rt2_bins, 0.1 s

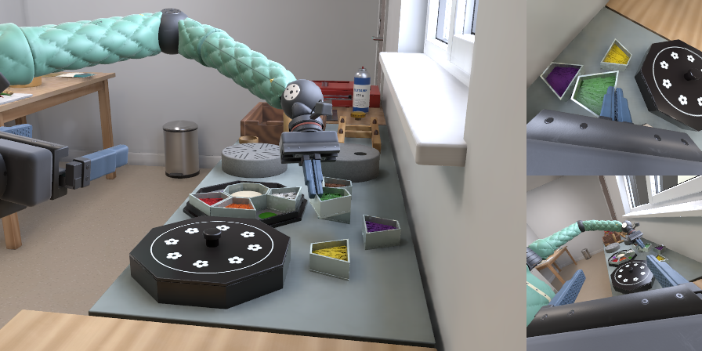R 613 -245 292, 14 99 -7, 98 -15 -12, 110. L 841 221 94, 21 -68 -71, -95 -30 1, 2. Camera 914 -761 437, -17 94 -30, 98 17 0

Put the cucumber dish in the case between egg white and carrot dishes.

0 128 128 128 128 128 128 0 126 129 127 128 128 143 254
